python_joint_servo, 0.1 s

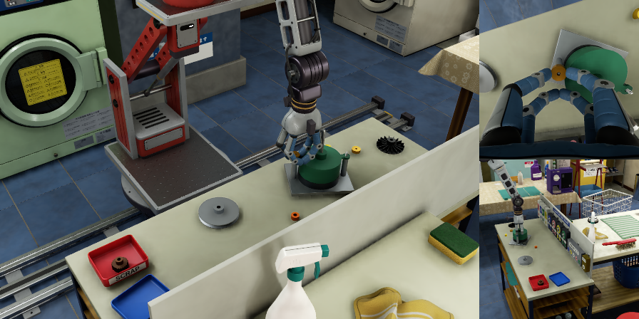R joints 3 64 93 0 24 -81, 763 -33 96, 0 0 -100, 20 98 0, 19, tips 18 -18 146, 18 18 146, -18 6 142, -18 -6 142. Torso joints 565. Base. Camera 1548 -766 911, -65 45 -61, 57 82 0
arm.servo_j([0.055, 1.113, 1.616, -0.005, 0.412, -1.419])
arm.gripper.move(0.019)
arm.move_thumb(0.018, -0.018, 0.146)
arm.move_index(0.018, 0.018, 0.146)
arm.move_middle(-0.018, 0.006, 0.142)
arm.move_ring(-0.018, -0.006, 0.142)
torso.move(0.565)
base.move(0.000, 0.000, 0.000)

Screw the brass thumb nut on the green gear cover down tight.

arm.servo_j([0.061, 1.112, 1.621, -0.005, 0.409, -1.246])
arm.gripper.move(0.004)
arm.move_thumb(0.018, 0.005, 0.136)
arm.move_index(0.018, -0.015, 0.129)
arm.move_middle(-0.018, -0.013, 0.132)
arm.move_ring(-0.018, 0.013, 0.132)
